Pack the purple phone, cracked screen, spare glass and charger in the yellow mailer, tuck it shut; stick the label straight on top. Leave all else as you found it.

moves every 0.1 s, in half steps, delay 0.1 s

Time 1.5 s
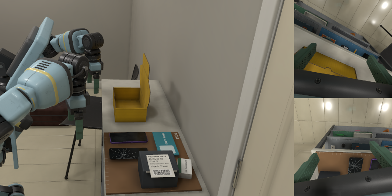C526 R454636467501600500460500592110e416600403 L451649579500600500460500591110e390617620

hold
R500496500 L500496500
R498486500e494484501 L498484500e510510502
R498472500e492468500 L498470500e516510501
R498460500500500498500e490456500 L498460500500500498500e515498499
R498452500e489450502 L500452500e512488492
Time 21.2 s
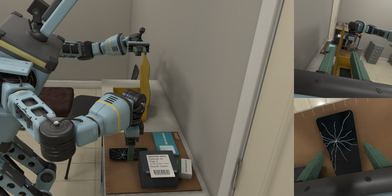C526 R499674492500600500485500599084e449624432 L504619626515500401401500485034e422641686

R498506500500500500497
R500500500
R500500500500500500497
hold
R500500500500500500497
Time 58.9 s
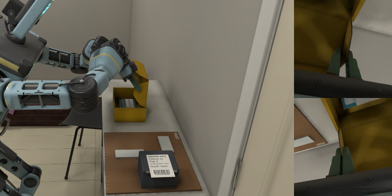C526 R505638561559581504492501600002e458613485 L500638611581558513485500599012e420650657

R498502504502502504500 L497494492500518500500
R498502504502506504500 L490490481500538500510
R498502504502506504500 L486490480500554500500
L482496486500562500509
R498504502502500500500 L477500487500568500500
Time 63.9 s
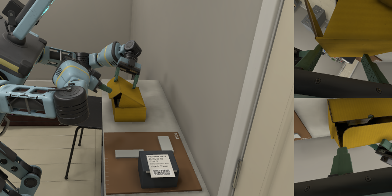C526 R473640560571555544447499585000e455611462 L487648590490556418593535512084e424648654

R490518583505474493500e513524544 L504498502500494514500
R496524564504484497500e509522543 L505494505501490524500
R501530544 L505496507502486532500
R503514527 L519502510503484523500
R499510510 L535522514504482502500
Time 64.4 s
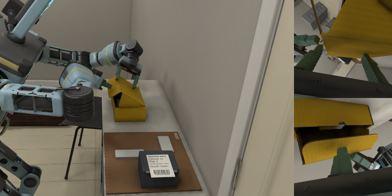C526 R472645578564550557434500575000e457615472 L488646591487555417583551520084e426644652

R499502512 L546532516505480491500
R497502526 L552540516505478489500
R498502536 L554544502506480501500
R498502536 L545536477503484512500
R495500524 L526528471502490514500
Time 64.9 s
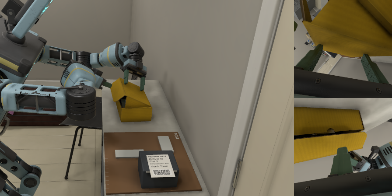C526 R471645584565550557434500575000e458616479 L501652593503557418581547536084e427645650

L506522483
L502504496500498502500
L500500500
hold
R500500500
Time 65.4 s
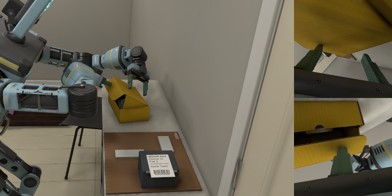C526 R470645586565550557434500575000e458617481 L503655590503558418577551539084e428645648

R501504494500492500500e500496482 L498502502500490504500
R502508486500482498500e497498459 L496502503499478508500
R502512480500478498500 L494504503499474510500
R503512478500478500500 L494500503499474508500
R512520487500484502500 L496504503499482506500
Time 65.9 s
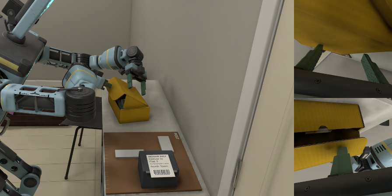C526 R471648583556550566424500564000e457617471 L501656590514557419566556551084e423649653

R522516501 L500500502500492504500
R531512510 L502500500497498506500
R535506510 L502500500497498508500
R533504510 L500500500500498504500
R527504509e501496506 L498502498502500498500
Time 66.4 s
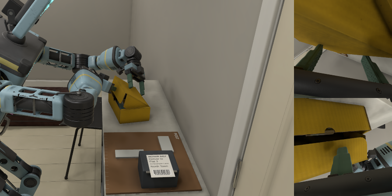C526 R478650584553550568421500562000e457619470 L502655591515557419560559553084e423649653

R516510504e501500506 L496506498503506490500
R502518500e502510502 L492510497506510481500e493506511
R494524497e500518500 L490516497509514473500e486508514
R492520497e498518498 L490516497510518467500
R492514497e500510502 L491516495509514475500
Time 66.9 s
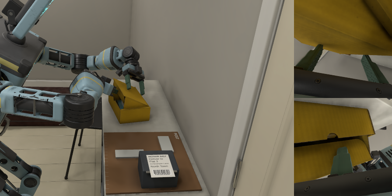C526 R478655584553551568421500562000e457621470 L500656591519557420575544550084e421651656

L494516497
hold
hold
hold
hold
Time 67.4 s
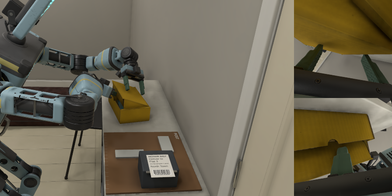C526 R477656584553551568421500562000e457622470 L500656590520557420578541548084e420652656

R493480493 L496516498505506493500
R486466484500500498500 L494518497508508485500
R494452465496496502500 L492522497511510479500
R510444447489490505500 L492522497511512477500
R522448434485484508500e474416428 L496516498509512477500
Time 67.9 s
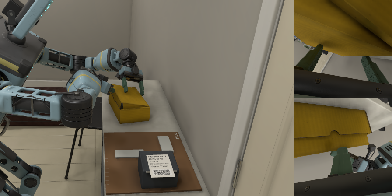C526 R476648577550555567419501559000e455613463 L499659590522558421585528545084e418654657

R530454431483480510500e468418434 L496514498509512477500e492500503
R537454430482480512500 L496512498509510479500e493508505
R534458434484482512500 L496516500508508485500
R527462447487486509500 L498508500505506491500
R519474462489490507500 L500504500
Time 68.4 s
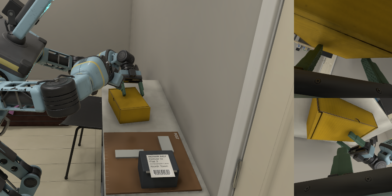C526 R484636559533568565411500545000e447598448 L498661590525558423591512539084e417655658

R508490481494494503500
hold
hold
hold
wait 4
R506504481497504494528 L501486508
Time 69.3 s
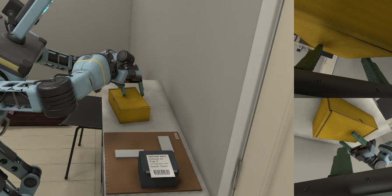C526 R485634557531571564410500543000e447598447 L498661590525558423591512539084e417655658

R515506456492508485500 L500468516
R526508420485514472500e468490448 L488446531
R533512393480518461500e457492436 L471440541
R537512376477522455500e450504428 L467446538
R538512370475524455500e450518430 L475466527
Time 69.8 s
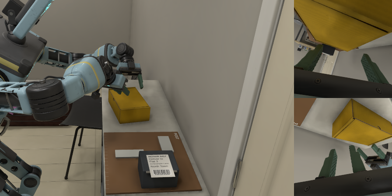C526 R491637538554567551418526551028e438597434 L495650597525559423591511539084e415650664

R540510368475524453500e450530434 L488482515
R540510368475524453500e447538435
R536510367475524453500e446540443
R536508365475524453500
R534506369473516456500
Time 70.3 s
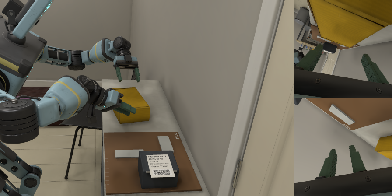C526 R501639502587544522451567556028e423607417 L492646599525559423592512539084e414649665

R529508375468506462500
R527506376466498466500
R524506380463494469500
R522508382463494473500
R522510384463492473500
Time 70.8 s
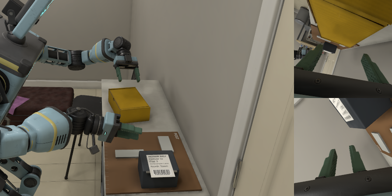C526 R509641469598519512479592532028e402618405 L492646599525559423592512538084e414649665

R522508388463492473500
R521508396465494476500
R516506419474494481500
R511504443482496486500
R506502470489498493500
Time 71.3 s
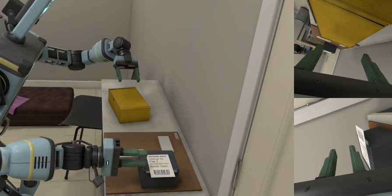C526 R514643443599502515498600503028e392620403 L492646599525559423592512538084e414649665

R501500490
hold
hold
hold
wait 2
R500498502
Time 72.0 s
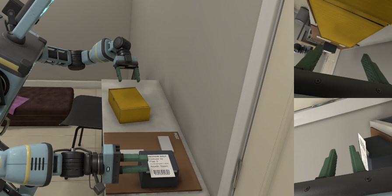C526 R514643440599500515500600500028e392620402 L492646599525559423592512538084e414649665

hold
hold
hold
R500516500
R500534500
R502552502
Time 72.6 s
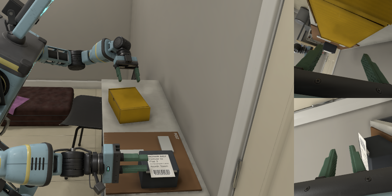C526 R514645441599500515500600500028e393621403 L492646599525559423592512538084e414649665

R506560503500502500500
R517548506
R532530506
R536512506
R532504504
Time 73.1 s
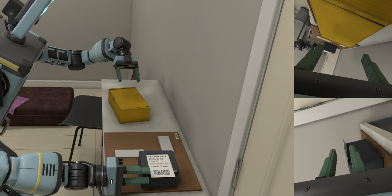C526 R519656442599500515500600500028e402622405 L492646599525559423592512539084e414649665

R520500502
hold
hold
R500500500500500500497
hold
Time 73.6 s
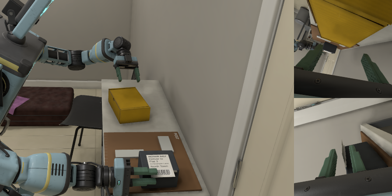C526 R522656442599500514500600500028e404623406 L492646599525559423592512538084e414649665

R500500500500500500497
hold
R500500500500500500497
R500500500
R500500500500500500497
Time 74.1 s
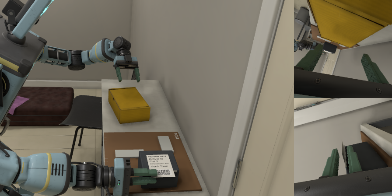C526 R522656442599500515500600500019e404623406 L492646599525559423592512538084e414649665

hold
R500500500500500500497
hold
R500500500500500500497
hold
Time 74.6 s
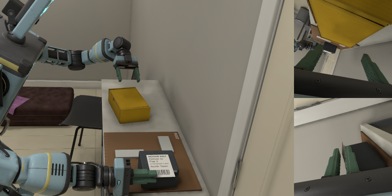C526 R522656442599500515500600500010e404623406 L492646599525559423592512538084e414649665

R500500500500500500497
hold
R500500500500500500497
hold
hold
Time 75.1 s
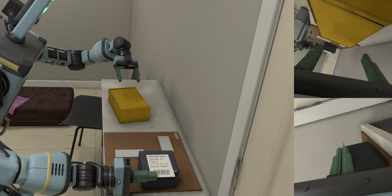C526 R522656442599500514500600500000e404623406 L492646599525559423592512538084e414649665

hold
R500484496 L500500500500500500460
R501462492 L500500500500500500460
R501432490 L500500500500500500460
R501416494 L500500500500500500460
R502422496 L500500500500500500460
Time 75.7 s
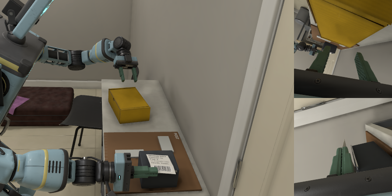C526 R522646441599500514500600500000e400620405 L492646599525559423592512538040e414649665

R502440502 L500500500500500500468
R496468520
R489488545498498500500
R480498580496498500500
R475496610496498500500e535490510
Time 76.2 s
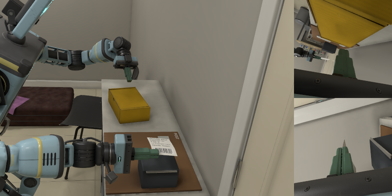C526 R521636447599500515500600499000e400619405 L492646599525559423592512538000e414649665

R471498627496498500500e548486516
R468496631494498499500e560486523
R468500633494498501500e573486533
R468496633494498501500
R468496633494498501500
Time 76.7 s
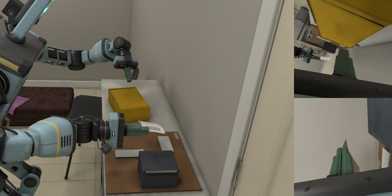C526 R513635481599501516500600494000e417615412 L492646599525559423592512538000e414649665

R468498633494496501500e594488570
R468498631492496499500e595488582
R468496631490494497500e592490594
R468496633486492496500e586490605
R468496635483490494500e577488610
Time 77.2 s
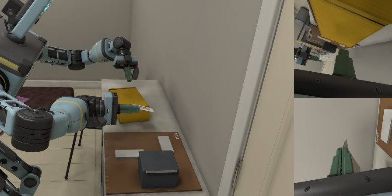C526 R504634517598502520501599486000e442613435 L492647599525559423592512538000e414649665

R470492635483490494500e568486621
R468496635483490494500e558488622 L498500502
R468496635483488494500e545494628 L491504505504496497500
R468498633483488494500e533494625 L483504510509494495500e480500518
R469516623483490494500e522506619 L476508513517496496500e477490521
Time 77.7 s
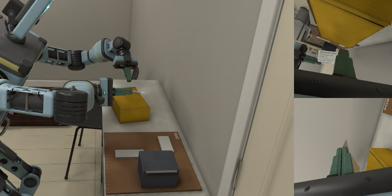C526 R495633553596501529509595470000e456610468 L491647600527560425591509540000e412649667

R473532606485492494500e514516602 L474504517521498494500
R484554567490494497500e506532569 L478512515520498498500
R493548525e502528531 L486502512516500498500
R498528504 L493500505
hold
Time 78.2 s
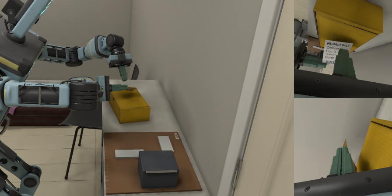C526 R490643572594500534514591462000e458616485 L486649604530570436591500542000e409646671

L502496502500500500500
hold
hold
hold
R500502498
hold
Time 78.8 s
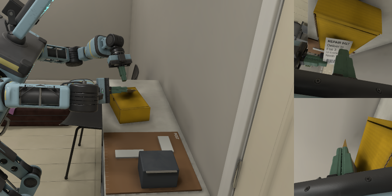C526 R490643572594500534514591462000e458616484 L486648604530571436591500542000e409646671

R502500498
hold
hold
hold
R498512500 L503506490
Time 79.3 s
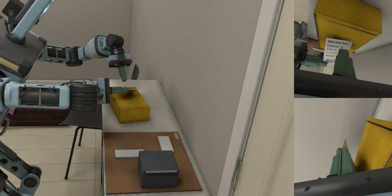C526 R491643572594500534514591462000e458616484 L486648604530571436591500542000e409646671

R498526500 L507512479
R500536500 L512518465
R500536500 L515522458
R500534500 L513526459
R500530500 L510526469
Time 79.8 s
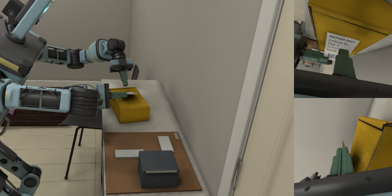C526 R491651572594500534514591462000e458622485 L489654595530571436591500542000e413649666

R498518500 L506524483
Re500496504 L503526490
L500526496
L500522500
hold
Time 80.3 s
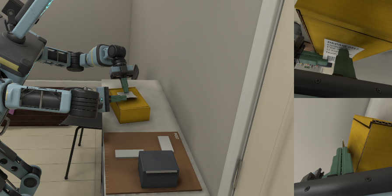C526 R490654572594500534514591462000e458622486 L490660593530570436591500542000e412651664

hold
R500494504500500502536 L500506502
R499486506
R499480510
R499480506
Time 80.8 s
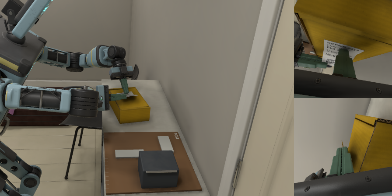C526 R490651573594500534513592462006e458621486 L490660592530570436591500542000e412652664

R499482492
R497484473
R480488465
R462488465
R462468461e500472470 L500506500
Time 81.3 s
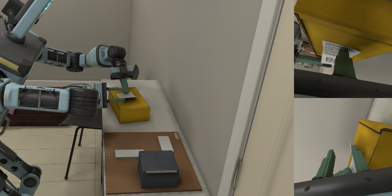C526 R485647567594501534513592462036e458619481 L490660593530570436591500542000e412652664

R475442453500500498500
R490428446
R502428448 L500504500
R507442461e486456448 L500490500
R507462473500498500500 L502476496
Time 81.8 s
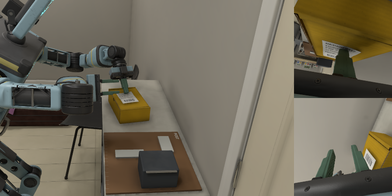C526 R483631554594500534514591462036e455607467 L490659593530571436591500542000e413651664

R510480483500494500500 L512476467
R514494486500486500500 L521492440
R520498482500476498500 L518516452
R527498477500468498500 L506528483
R527498477500466500500 L500522502
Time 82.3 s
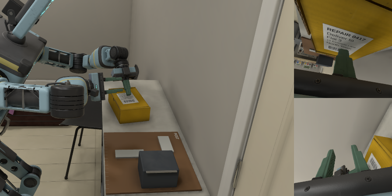C526 R487628549587500549520591464036e449605450 L493660584530571436591500542000e418652658

R527498477502464500500e452502412 L500506504
R527498475502462500500 L500490504
R527498475500464500500 L500476496
R527498475500464500500 L512476465
R523498475500464500500 L522490436
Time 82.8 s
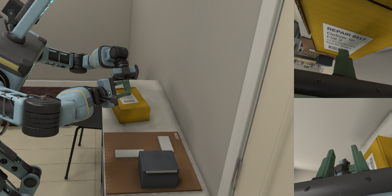C526 R495627543567499575531591473036e437608430 L494656581530571436591500542000e420650657

R521502474500468500500 L518510452
R516500482500472500500 L508520483
R514500486500476500500 L500526502
R511500491498480500500 L498516502
R509502489498486500500e491584505 L500506500
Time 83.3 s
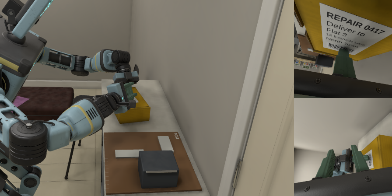C526 R499627538546500589536591481036e432626424 L496660575530571436591500542000e422652652

R510500485500490500500e489574505
R508502487
hold
hold
hold
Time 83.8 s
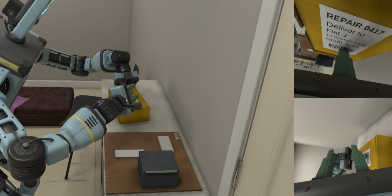C526 R500627536542500591537591482036e430636425 L496660575530570436591500542000e422652652

hold
hold
R502500502
hold
R502502502
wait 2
L497486506
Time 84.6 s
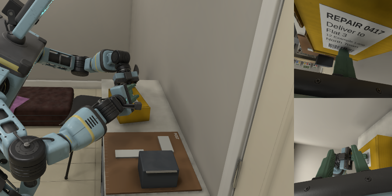C526 R500627537542500591537591482036e431636425 L496660575530570436591500542000e422652652

L492466517
L473448543e485472539
L451446571
L436450593
L432458599500502500540
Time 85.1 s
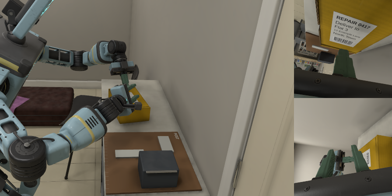C526 R500627537542500591537591482036e431636425 L487648589530571436590500543000e416647664

L432462597500502500540
L437464589500500502540
L449472570500500502540
L466480546500502500526
L483492522
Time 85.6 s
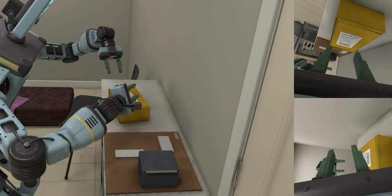C526 R500627537542500591537591482036e431636425 L472639610530570436591500542060e400642678

hold
hold
hold
hold
hold
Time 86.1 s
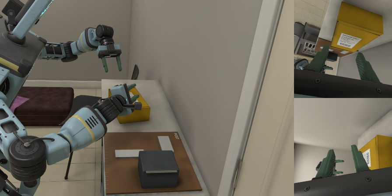C526 R501627537542500591537591482036e431636425 L472639611530571436591500542060e399642679

hold
hold
hold
hold
hold
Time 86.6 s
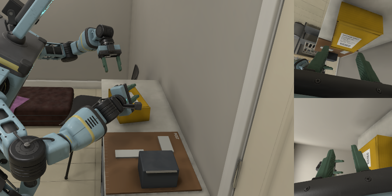C526 R501627537542500591537591482036e431636425 L472639611530571436591500542060e399642679

done
